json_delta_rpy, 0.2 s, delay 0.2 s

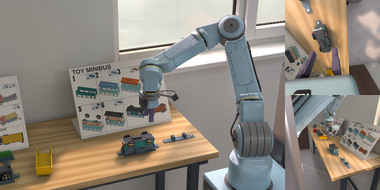R 292 -338 169, 0 0 -100, 1 100 0, 45. Camera 876 1131 1016, -32 -85 -43, -94 35 0

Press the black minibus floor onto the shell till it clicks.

{"done": true}
